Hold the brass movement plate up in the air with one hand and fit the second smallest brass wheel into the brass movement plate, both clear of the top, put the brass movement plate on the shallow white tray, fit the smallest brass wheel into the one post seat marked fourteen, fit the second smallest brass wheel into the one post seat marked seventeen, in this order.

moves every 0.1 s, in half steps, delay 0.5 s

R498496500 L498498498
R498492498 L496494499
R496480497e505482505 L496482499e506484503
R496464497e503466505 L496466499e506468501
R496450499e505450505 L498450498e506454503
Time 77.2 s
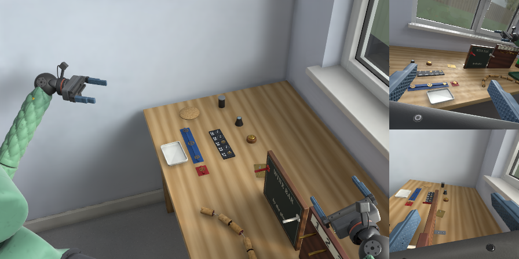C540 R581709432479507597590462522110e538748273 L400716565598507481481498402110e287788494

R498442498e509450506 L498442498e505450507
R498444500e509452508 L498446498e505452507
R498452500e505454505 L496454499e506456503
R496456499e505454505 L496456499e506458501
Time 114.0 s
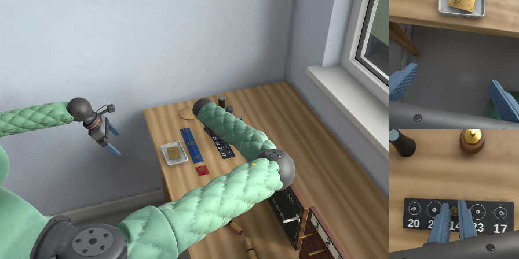C540 R517784569537590523552500415013e542702442 L412764543550586507515499401110e263720506

hold
hold
hold
hold
R500498498
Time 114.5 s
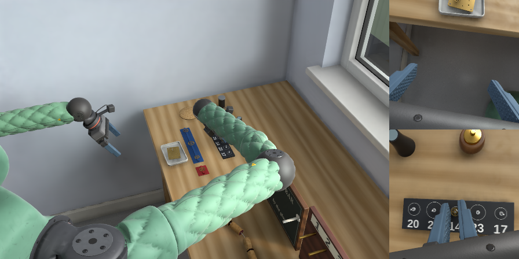C540 R517785569537590522552500415013e542702442 L412764543550586507515499401110e263720506

R500502498
R500504498
R500504498
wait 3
R498498498500500500510
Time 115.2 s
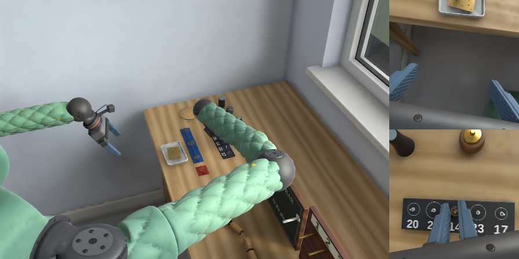C540 R517786569537590522552500415013e542703442 L412764543550586507515499401110e263720506

R498498498500500500508
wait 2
R500490498
R500480498
R492466497
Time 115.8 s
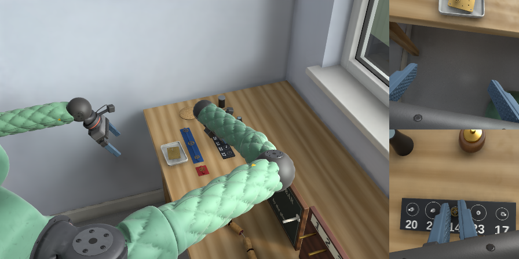C540 R517786569537590522552500415021e542703442 L412764543550586507515499401110e263720506

R477454494
R451452489
R426462483500500502500e484490520
R407478477500500502506e477500526
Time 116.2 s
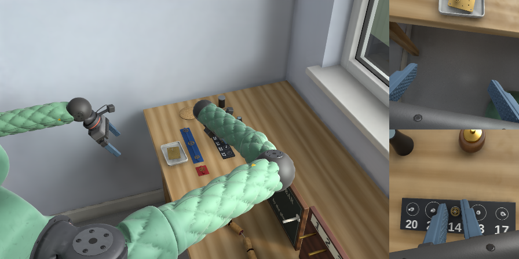C540 R517785569537590522552500415021e542702442 L412764543550586507515499401110e263720506

R398486478e472502530
R396494478
R399496476
R401498474
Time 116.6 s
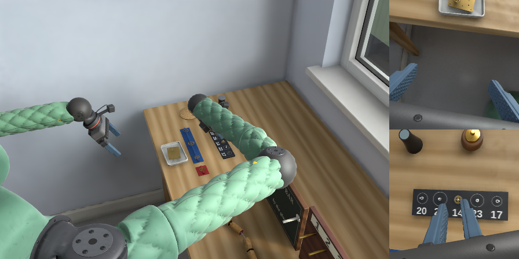C540 R508777567537590523553500415021e542699443 L412764543550586507515499401110e263720506

R403500477
R408504478
R420512480
R438518485
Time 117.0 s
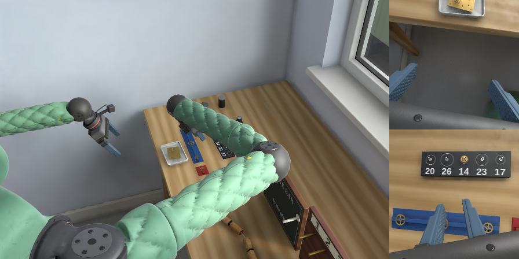C540 R487776563536590523553500415027e538699448 L412764543550586507515499401110e263720506

R467520490e476514518
R489514496
hold
R500500498
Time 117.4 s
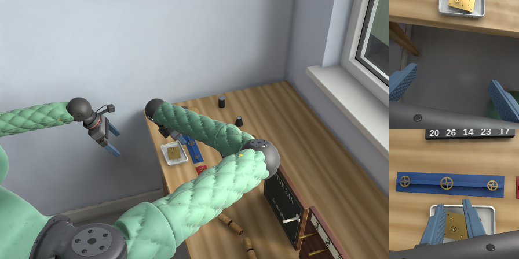C540 R471776559536590523552500415027e533701452 L412764543550586507515499401110e263720506

hold
hold
hold
hold
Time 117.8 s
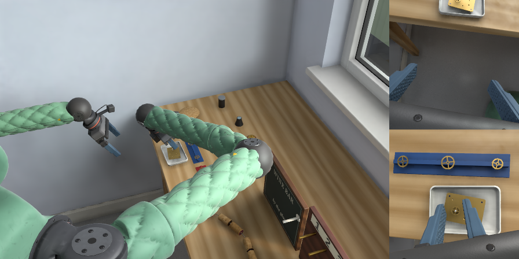C540 R464780558536590522552500415027e530703455 L412764544550586507515499401110e263720506

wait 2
R502504498
R500512498
R500516498
R500516498
R500514498
R498512498
hold
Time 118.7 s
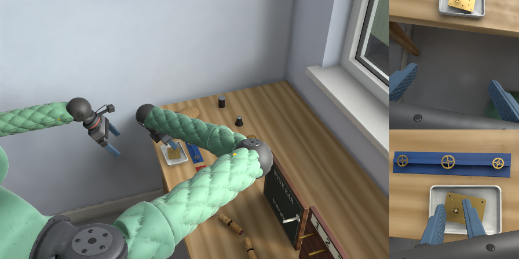C540 R464781558536590522552500415027e529704456 L412764543550586507515499401110e263720506

R501500496
hold
hold
R502498498500500502473
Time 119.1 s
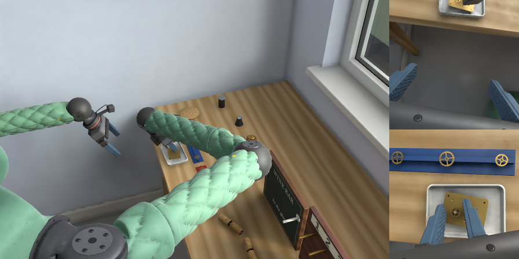C540 R464785558536590522553500415027e528706456 L412764543550586507515499401110e263720506

hold
hold
hold
hold
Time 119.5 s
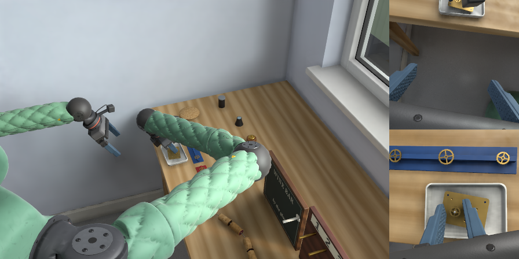C540 R464786558536590522553500415027e528706456 L412764543550586507515499401110e263720506

R500496498
hold
hold
hold
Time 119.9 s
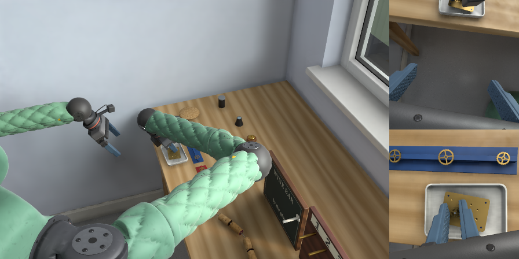C540 R464786558536591522553500415016e529707455 L412764543550586507515499401110e263720506

R500488498
R500480498
R500470498
R505468497
R521466496
R542466493
R571472488
R590484485
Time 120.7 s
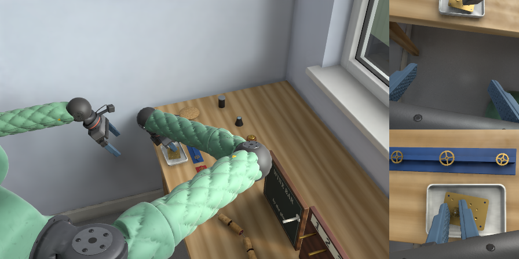C540 R464784558536591522553500415016e529705455 L412764544550586507515499401110e263720506

R604492484e544490455
R604496484e543488455
R604498484
R602502484
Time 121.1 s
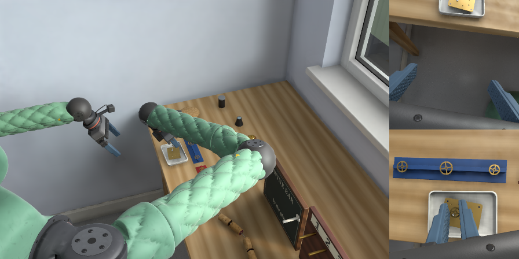C540 R469777557536591522553500415016e534702451 L412764543550586507515499401110e263720506

R600504485
R596506484
R586510487
R575516489e514506476
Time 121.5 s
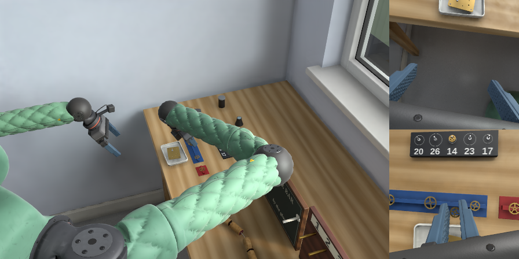C540 R490776554535591522553500415016e545699440 L412764543550586507515499401110e263720506

R548522492e503508492
R523520496
R507512497500500498500
hold
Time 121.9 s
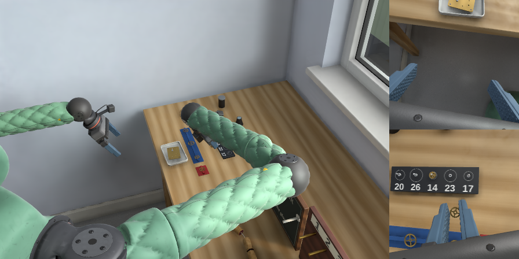C540 R510778552535591522553500415016e552699430 L412764543550586507515499401110e263720506

hold
hold
hold
hold
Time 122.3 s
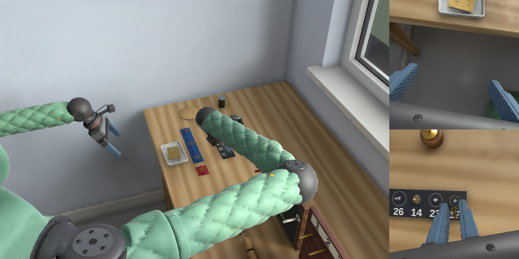C540 R519782551535591522553500415016e553699428 L412764543550586507515499401110e263720506

hold
R496496499
R494496499
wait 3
R506500503
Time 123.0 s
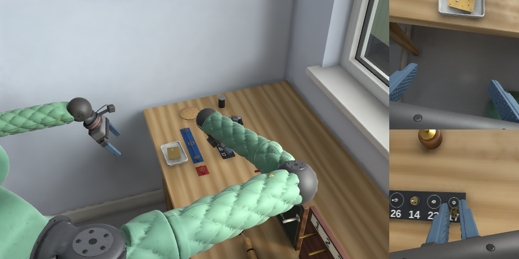C540 R519782551536591522552500415016e553699428 L412764543550586507515499401110e263720506

R513502506
R517502509
R515502509
R509502506
R504502501
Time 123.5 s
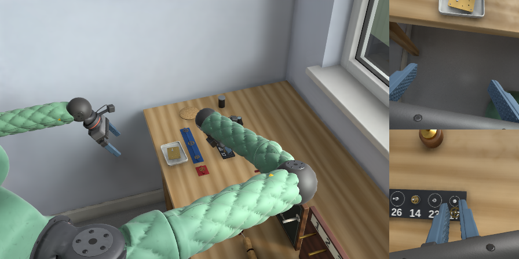C540 R519782551536591522553500415016e553700428 L412764543550586507515499401110e263720506

R498502498
R498502498
hold
R500498500
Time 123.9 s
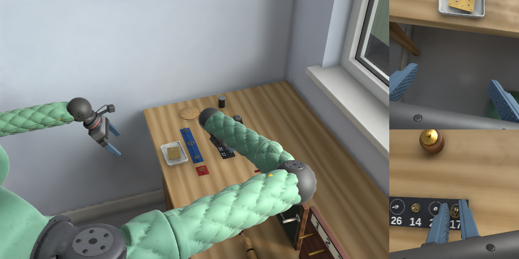C540 R522784553536591522552500415016e553700429 L412764543550586507515499401110e263720506

hold
R498500500
R496500497
hold
R499500496
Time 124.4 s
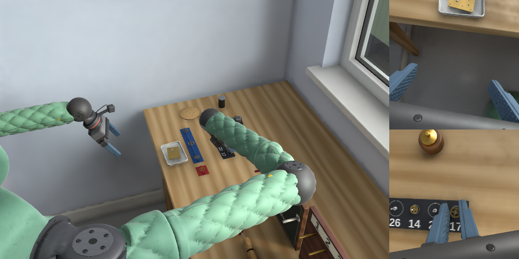C540 R522784553536591522552500415016e553700429 L412764543550586507515499401110e263720506

R501500496
R502500498
hold
hold
R498502498
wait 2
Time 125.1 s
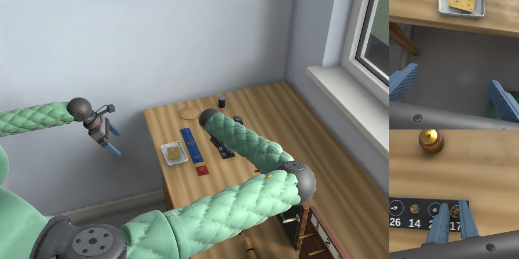C540 R522784553536591523553500415016e553701429 L412764543550586507515499401110e263720506

R498498498
R498496498
hold
R500498498
R498498498
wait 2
R501500496
hold
R502500498
R502500500
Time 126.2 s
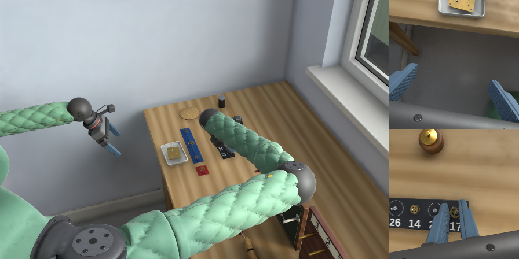C540 R522784553536591522552500415016e553701429 L412764543550586507515499401110e263720506

R500500502
hold
R496496499
R496496497
R499496496
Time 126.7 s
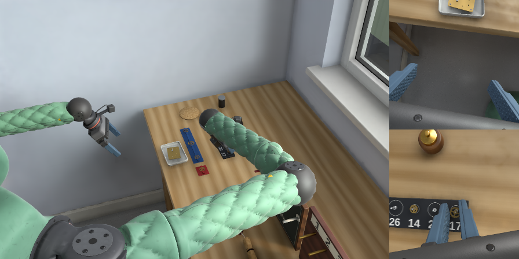C540 R522785553536591522553500415016e553701428 L412764543550586507515499401110e263720506

R501498496
hold
hold
hold
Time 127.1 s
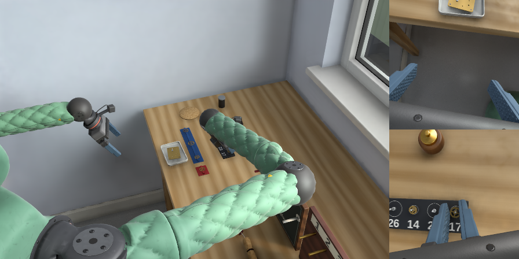C540 R522785553536591522552500415016e553701429 L412764543550586507515499401110e263720506

hold
hold
R500496498
hold
hold
R500496498
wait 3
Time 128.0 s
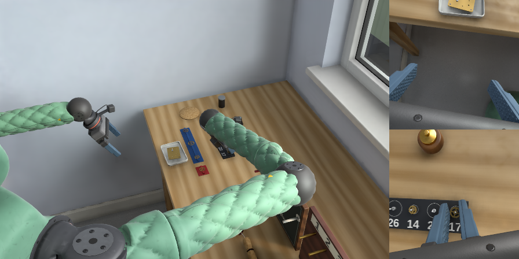C540 R523785553536591522552500415016e553701428 L412764543550586507515499401110e263720506

R500500498
R498504498
R498506498
R498504498
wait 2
R500498498500500500510
R500498498500500500508
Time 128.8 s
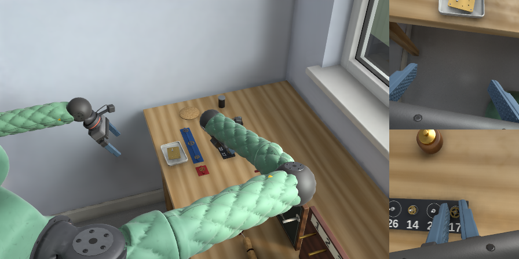C540 R523786553536591522552500415016e553701428 L412764543550586507515499401110e263720506

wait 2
R498496498
R498488498
R496476497500500500508
R489458492
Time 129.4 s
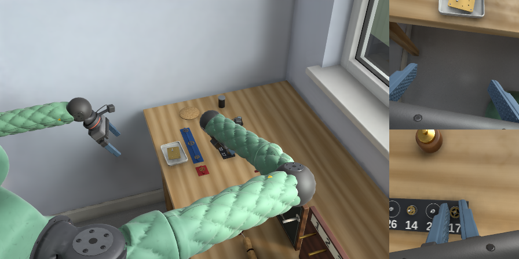C540 R523786553536591522553500415024e553702428 L412764543550586507515499401110e263720506

R478446486502500500540
R463432477502500500534e504474501
R454426472500500498540
R452430471498500498533
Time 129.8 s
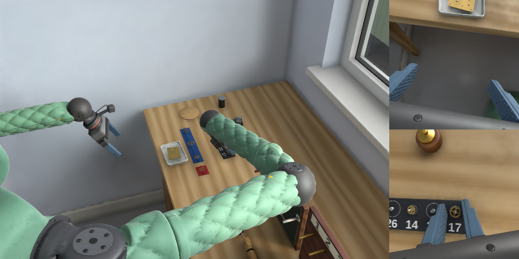C540 R523786552536591522552500415024e553701428 L412764543550586507515499401110e263720506

R456440474500500498523
R467456480
R480470486
R491486492
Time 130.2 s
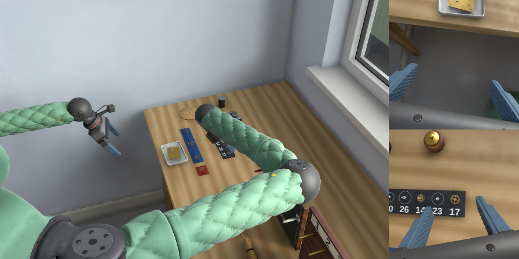C540 R517774549536590523553501415076e555697427 L412764543550586507515499401110e263720506

R497494495
hold
hold
hold
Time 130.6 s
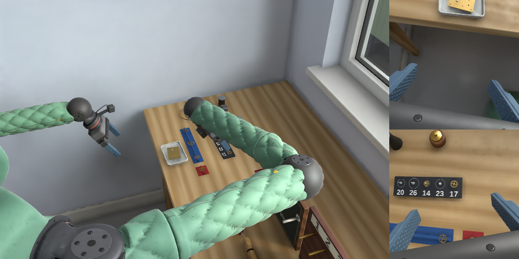C540 R509763544537590524553501415110e556692426 L412764543550586507515499401110e263720506

hold
hold
hold
hold
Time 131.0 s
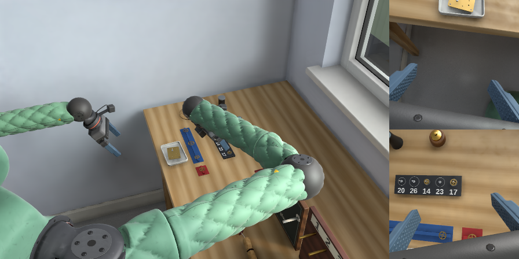C540 R509763544537590523553500415110e556692426 L412764543550586507515499401110e263720506

hold
hold
hold
hold
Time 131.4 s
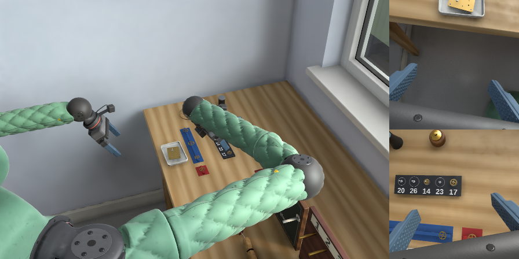C540 R509763544537590523553500415110e556692426 L412764543550586507515499401110e263720506

done
